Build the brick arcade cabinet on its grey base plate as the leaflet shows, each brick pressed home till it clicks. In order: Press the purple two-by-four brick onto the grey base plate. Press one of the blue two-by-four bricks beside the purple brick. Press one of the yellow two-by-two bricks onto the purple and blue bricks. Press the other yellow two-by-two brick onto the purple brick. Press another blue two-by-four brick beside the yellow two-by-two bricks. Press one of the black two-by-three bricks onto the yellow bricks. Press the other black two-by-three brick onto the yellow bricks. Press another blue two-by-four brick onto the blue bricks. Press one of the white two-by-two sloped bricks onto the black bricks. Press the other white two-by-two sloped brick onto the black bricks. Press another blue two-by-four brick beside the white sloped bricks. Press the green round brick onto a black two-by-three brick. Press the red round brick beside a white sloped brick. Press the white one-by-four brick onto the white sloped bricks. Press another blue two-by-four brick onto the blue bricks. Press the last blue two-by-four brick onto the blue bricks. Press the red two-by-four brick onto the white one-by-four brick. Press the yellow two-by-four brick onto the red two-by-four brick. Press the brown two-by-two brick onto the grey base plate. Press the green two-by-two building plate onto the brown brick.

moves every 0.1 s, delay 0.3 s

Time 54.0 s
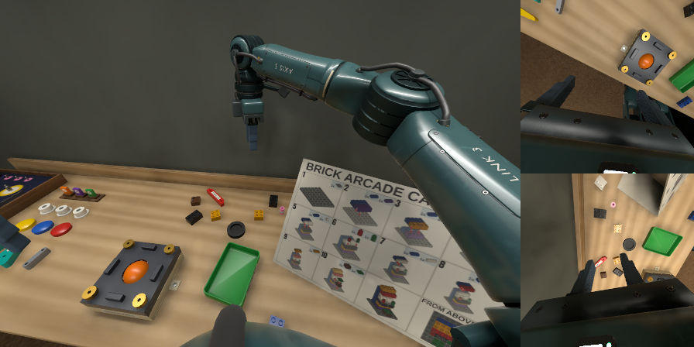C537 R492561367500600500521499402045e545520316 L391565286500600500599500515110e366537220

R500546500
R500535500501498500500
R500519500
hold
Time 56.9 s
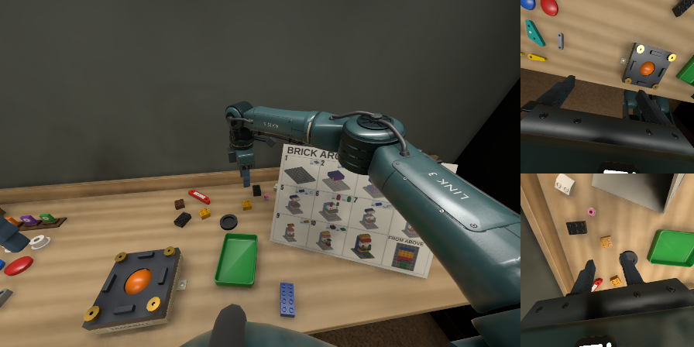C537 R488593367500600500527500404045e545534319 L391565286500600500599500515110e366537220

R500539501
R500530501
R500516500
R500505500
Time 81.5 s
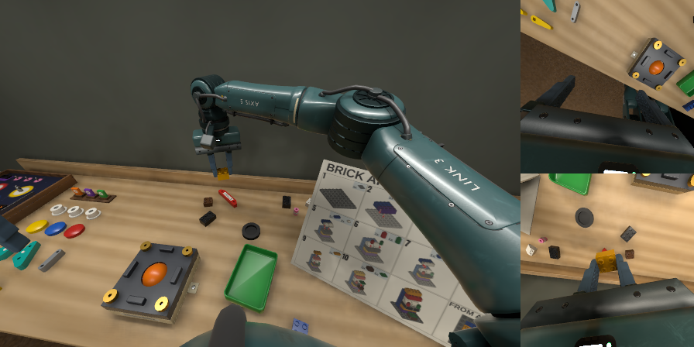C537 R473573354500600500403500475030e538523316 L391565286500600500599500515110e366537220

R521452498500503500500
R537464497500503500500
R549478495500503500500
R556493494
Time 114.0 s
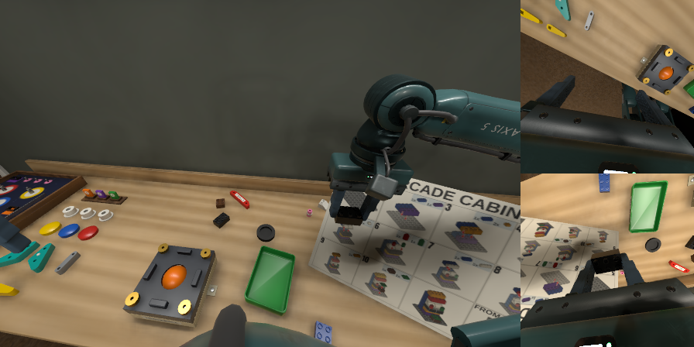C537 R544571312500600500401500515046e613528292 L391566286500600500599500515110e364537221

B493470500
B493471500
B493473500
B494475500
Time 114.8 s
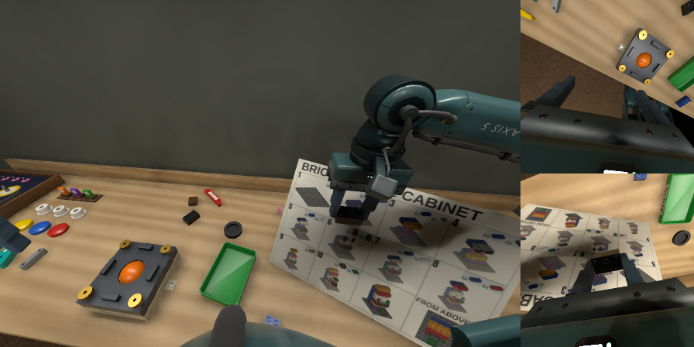C537 R544571312500600500401500515046e614528292 L391566286500600500599500515110e365537221

B497488500
B497491500
B498493500
hold
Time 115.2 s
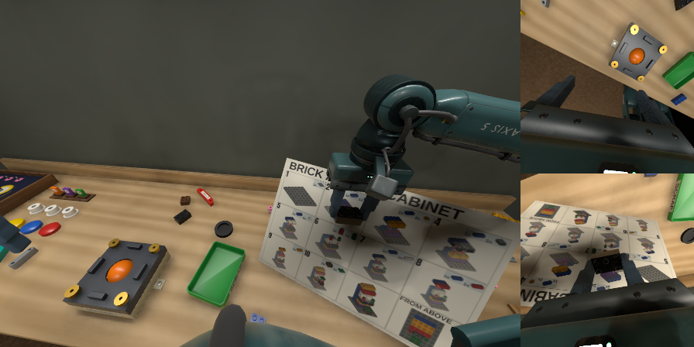C537 R544571312500600500401500515046e615528292 L391566286500600500599500515110e365537220

hold
hold
hold
hold
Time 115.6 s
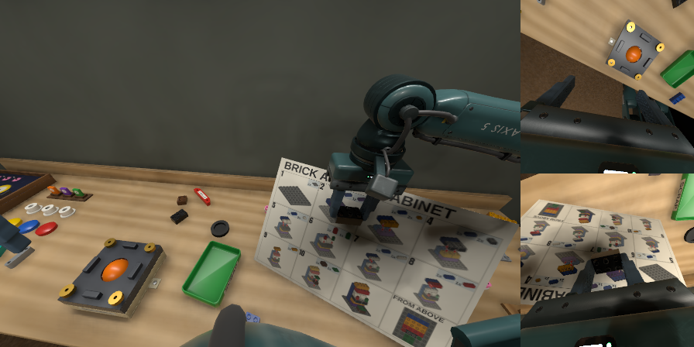C537 R544571312500600500401500515046e615528292 L391566286500600500599500515110e366537220

hold
R500483500
R500465500
R502453501
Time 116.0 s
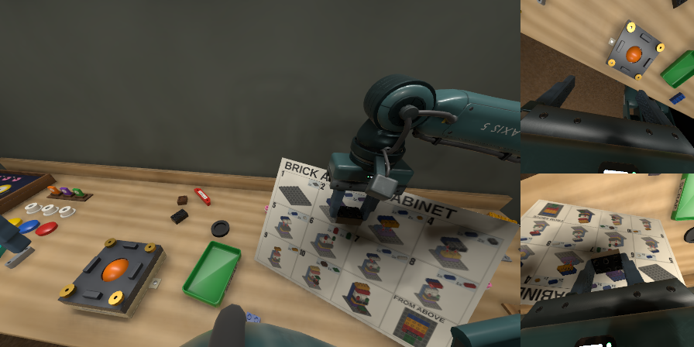C537 R544571312500600500401500515046e615528292 L391566286500600500599500515110e366537220

R506450502e494480499
R516453506e501477489
R527462511e507480481
R539481516e515497478
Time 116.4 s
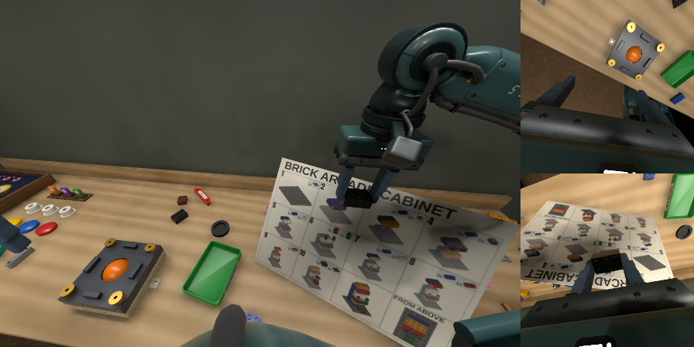C537 R545556312500600500401500514046e614524292 L391566286500600500599500515110e366537220

R546498519e518512480
R548512520e519520481
R548518519e517520481
R547520519
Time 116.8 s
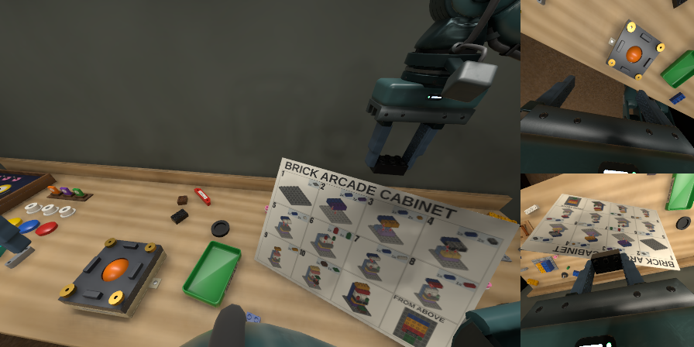C537 R558543317499600500401499514046e617518286 L391566286500600500599500515110e366537220

R547520519
R547521518
R547520517
R548520514
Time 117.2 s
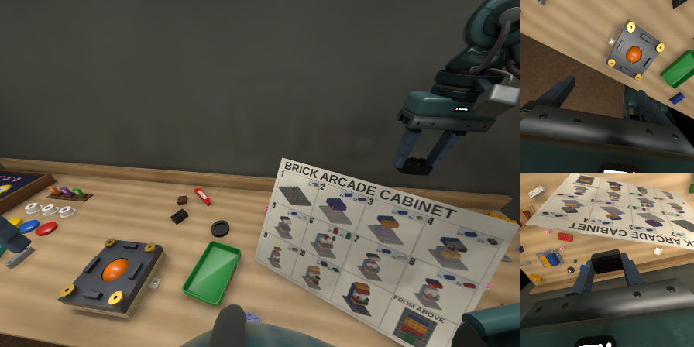C537 R578550325499600500401499514046e624526278 L391566286500600500599500515110e366537220

R549520511
R550520507
R549519503
R549519500
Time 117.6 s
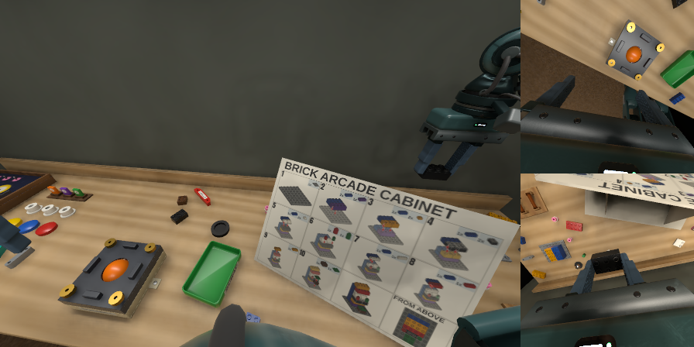C537 R598559332500600500401500514046e629533271 L391566286500600500599500515110e366537220

R550520496500500500500
R550520494
R550520493
R550519492
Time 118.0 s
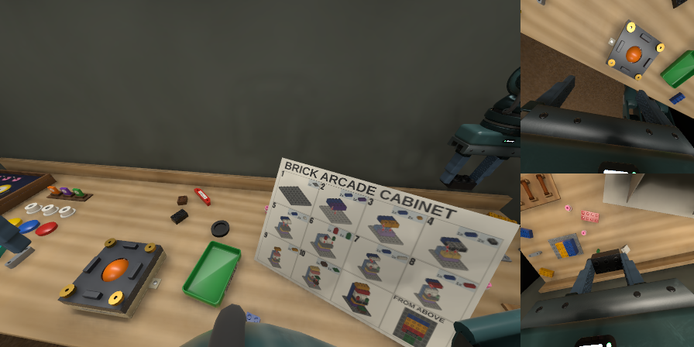C537 R620568333500600500401500514046e631537264 L391566286500600500599500515110e366537220

R550519492
R548521493
R547525492
R543531493
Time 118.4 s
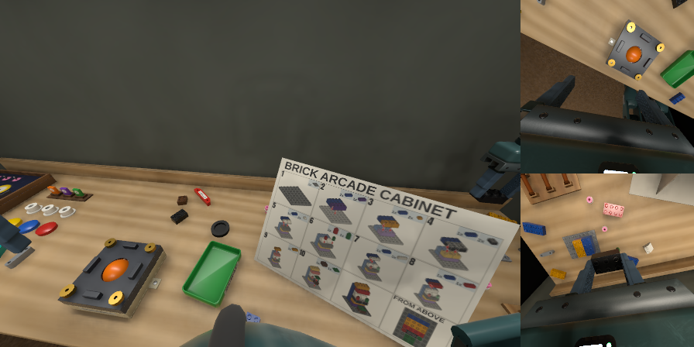C537 R641576329500600500401500515046e633540258 L391566286500600500599500515110e366537220

R537537495
R527544497500500500500
R517547498
R509542499
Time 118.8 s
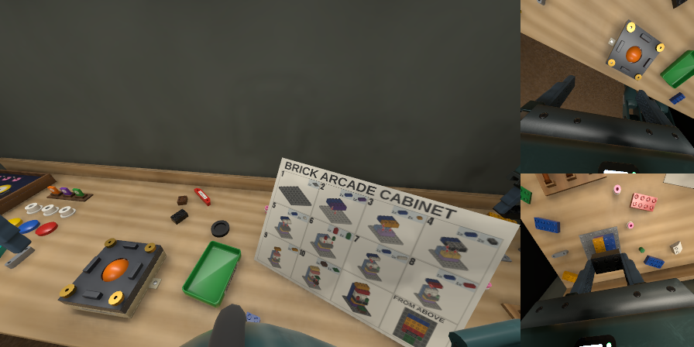C537 R661588326500600500401500515046e633541257 L391566286500600500599500515110e366537220

R503533500
R500519500
hold
hold
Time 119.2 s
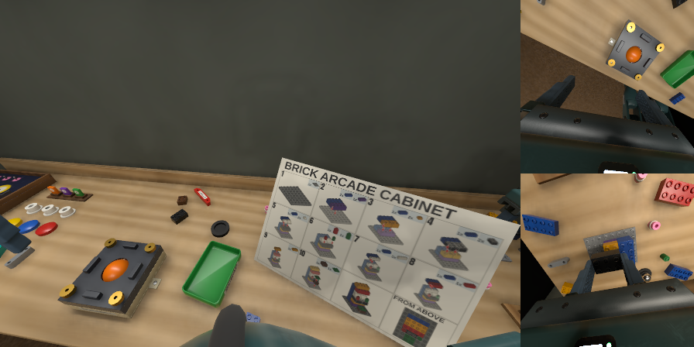C537 R667606325500600499401500515046e633542259 L391566286500600500599500515110e366537220

hold
R499501501
R498503501500501500500
R499503501
R500503500
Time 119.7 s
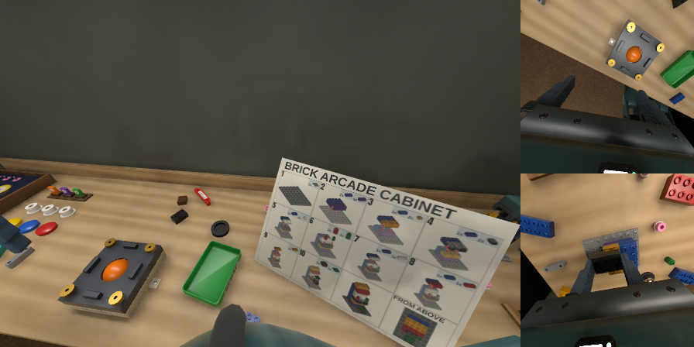C537 R667609325500600500401500515046e633543260 L391566286500600500599500515110e366537220

R500504500
R500505500
R500507500
R500509500
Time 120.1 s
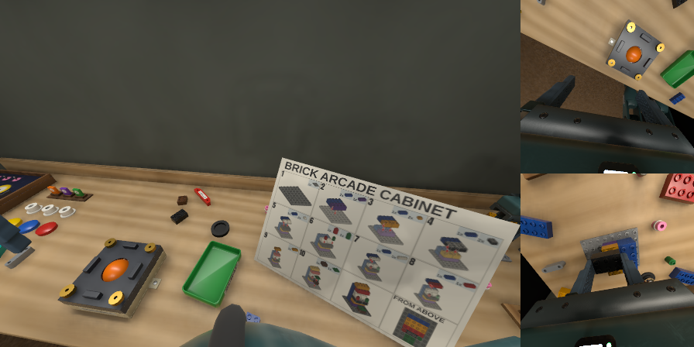C537 R667610325500600500401500516046e633543260 L391566286500600500599500515110e366537220

R500511500
R500514500
hold
hold
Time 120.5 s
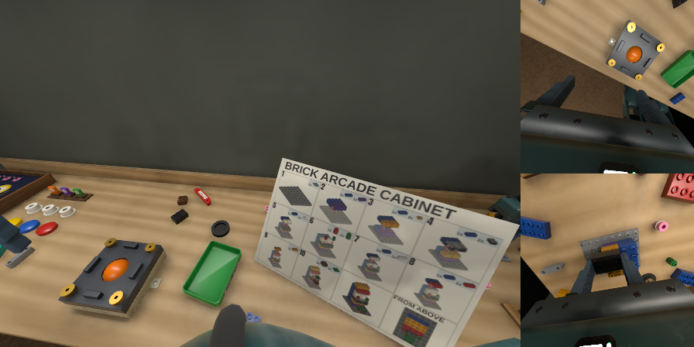C537 R667611326500600500401500516046e633543261 L391566286500600500599500515110e367537221

R500510500
R500506500
R500503500
hold
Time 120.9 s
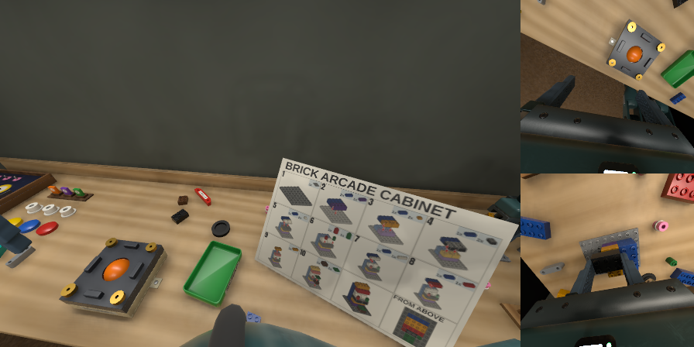C536 R668611326500600500401500516046e633543262 L392566286500600500599499515110e367538221

hold
R500501500500500500510
R500501500500500500509
hold
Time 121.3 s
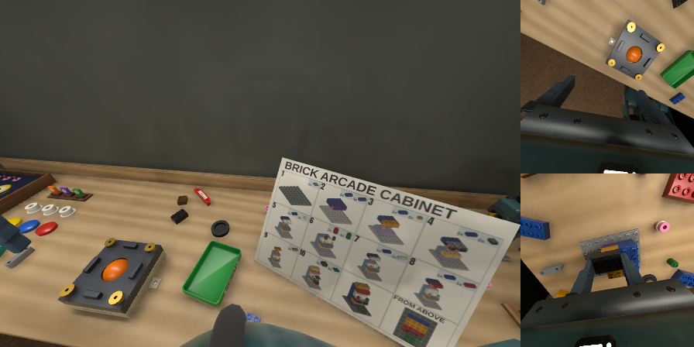C537 R667612325500600500401500515046e632543261 L391566286500600500599500515110e366537220

hold
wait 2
R500481500500499500500
R500461500500498500500
R498448501500496500500
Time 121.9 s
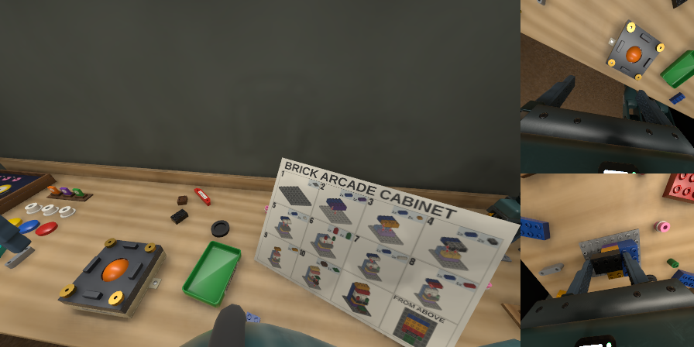C537 R667612325500600500401501515055e632543261 L391566286500600500599500515110e366537220

R494445502500494500500
R484446505500493500500
R474452507500494500500
R462461510500494499500
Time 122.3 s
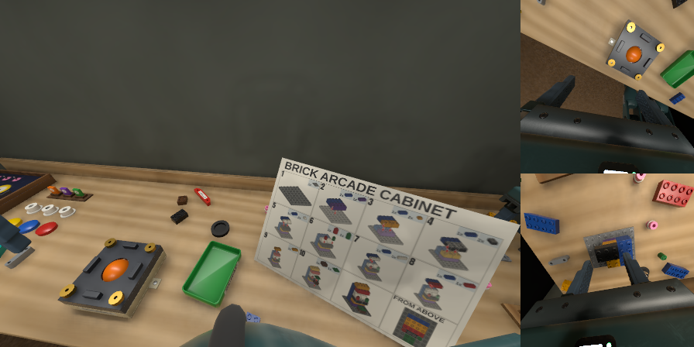C537 R667599326500600500401500512055e633542259 L391566286500600500599500515110e366537220

R454471513499494499500
R449480515499493500500
R446486516500493501503
R446490515500494501500
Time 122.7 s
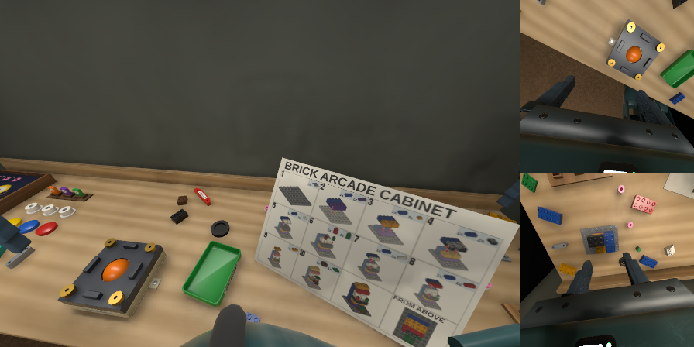C537 R656579328500600500400500503055e633540259 L391566286500600500599500515110e366537220

R445490516500494500500
R446490516500494500500
R446490516499494501500e491491522
R447490515499494501500e490489524
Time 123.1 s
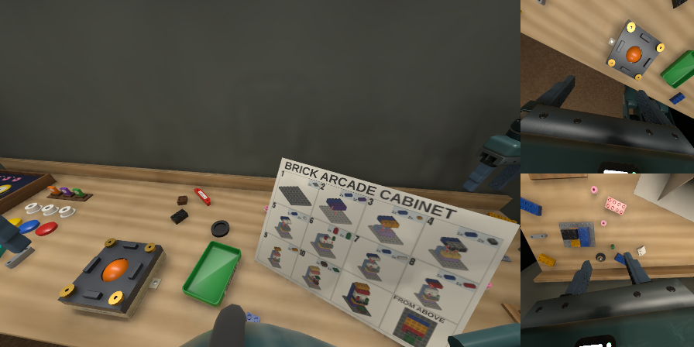C537 R634572335500600500400500494058e632539264 L391566286500600500599500515110e366537220

R446489516500493500500
R445490516500493500500
R446490516500494501500
R445490516500494501500
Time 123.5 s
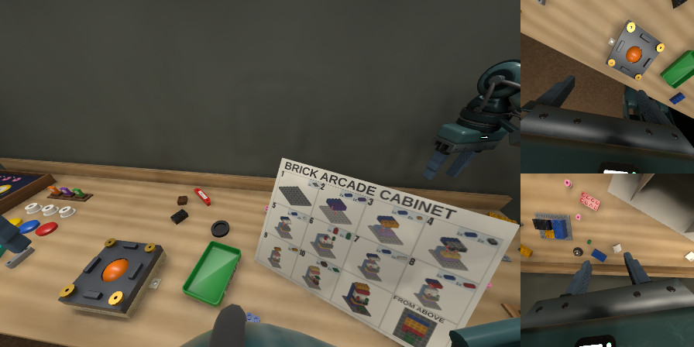C537 R611568342500600500401500485058e628536273 L391566286500600500599500515110e366537220

R446489515500494500500
R445489513500493500500
R445490511500493500503e473487528
R444490509500494501500e472483525
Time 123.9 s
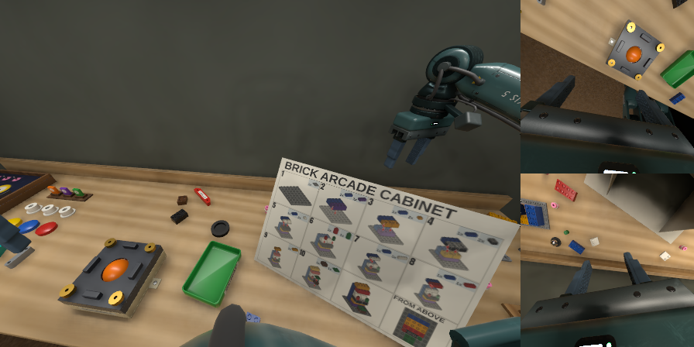C537 R587563348500600499403500475058e620532286 L391566286500600500599500515110e366537220

R445489506501494500500e471481522
R444488503501494500500e468481521
R443489501500494500500e466478518
R443489500500493501500e464479517
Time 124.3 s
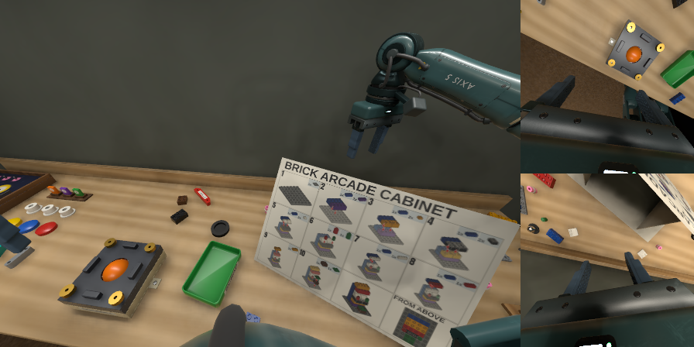C537 R564559353500600499406500466061e609527298 L391566286500600500599500515110e366537220

R444488498500493500500
R445489497500494500500
R444489497500494500500
R444489498500494501500
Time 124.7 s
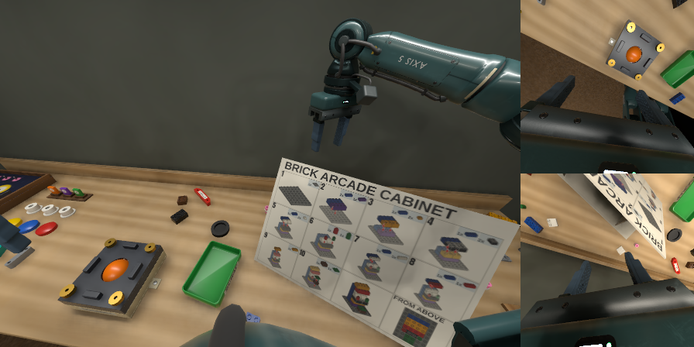C537 R540554354500600500410500457061e594518306 L391566286500600500599500515110e366537220

R443488498500494501500
R444488497500493500500
R443489497500493500500
R444490497500494500500
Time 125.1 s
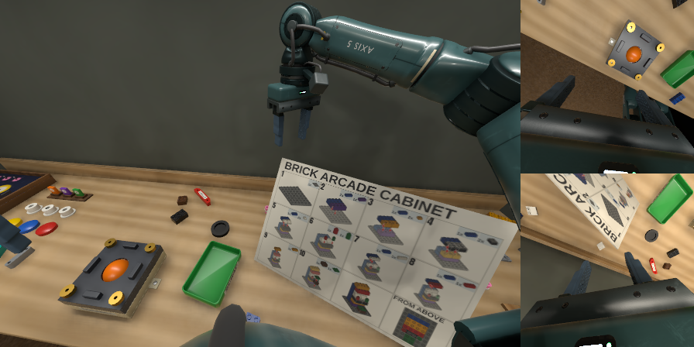C537 R516549353501600499414500449061e576513313 L391566286500600500599500515110e366537220

R444493498501494501500
R445502498501494501500
R447514498500493500500
R460532498500493500500
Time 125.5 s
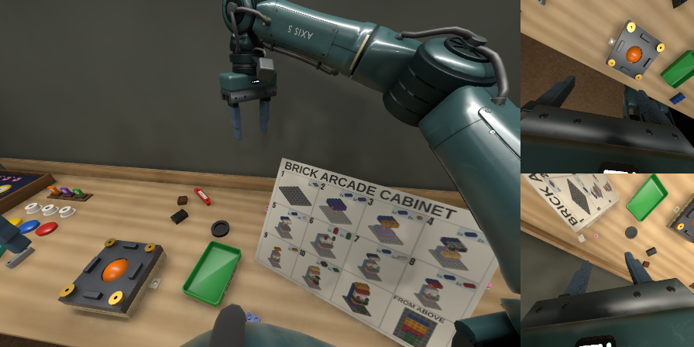C537 R492544351501600499419500441061e552510314 L391566286500600500599500515110e366537220

R474545499501494501500
R488553501500494501500
R496557501500494500500
R499558500500494500500
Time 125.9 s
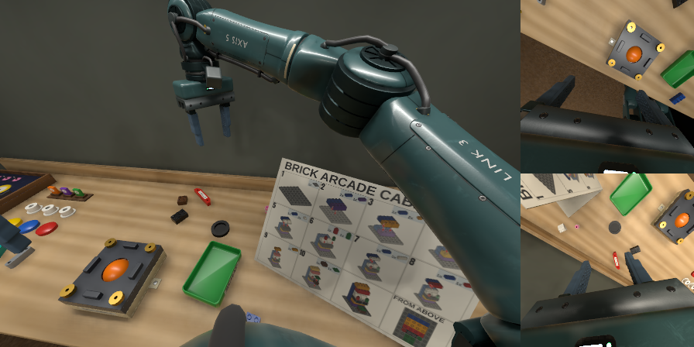C537 R471550350501600499425500434061e531514310 L391566286500600500599500515110e367537220

R500557500500494501500
R500556500500494501500
R500555500500494500500
R500546500500495500500
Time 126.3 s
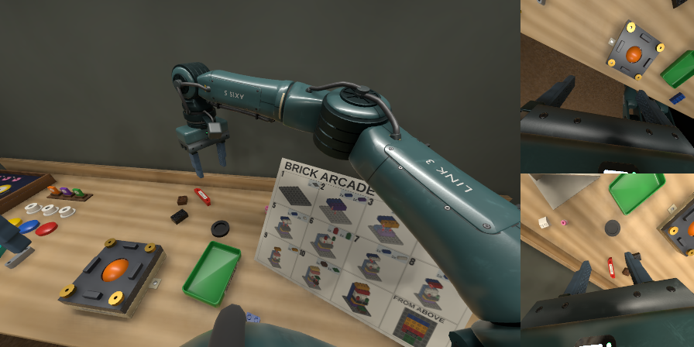C537 R467574350501600500431500427061e532525314 L391566286500600500599500515110e366537220

R500535500500496500500
R500519500
hold
hold
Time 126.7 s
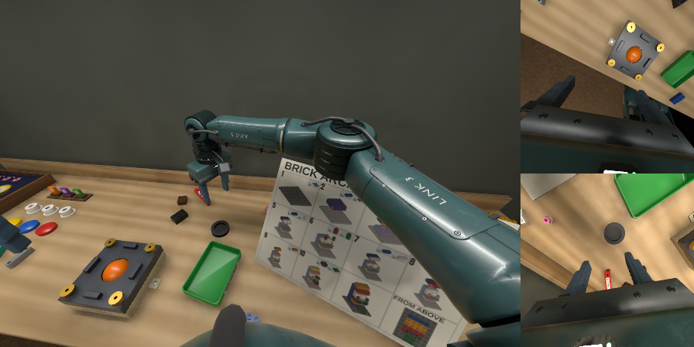C537 R467596350501600499438500422061e534536317 L391566286500600500599500515110e366537220

hold
hold
R500500500
B501504500
B502510500
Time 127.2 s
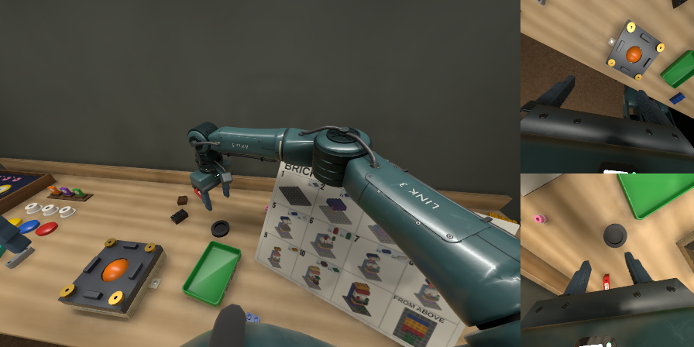C537 R467601350501600500439500421061e534539317 L391566286500600500599500515110e366537220

B504516500
B506522500
B508528500
B508532500
B509534500
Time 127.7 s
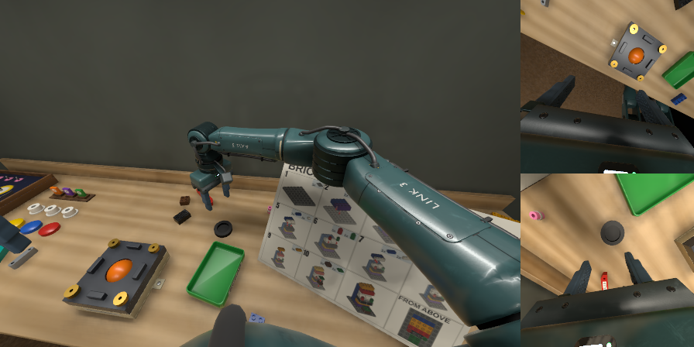C537 R467601350500600500439500421061e534539317 L391566286500600500599500515110e366537220

B509535500
B509535500
B509533500
B508529501
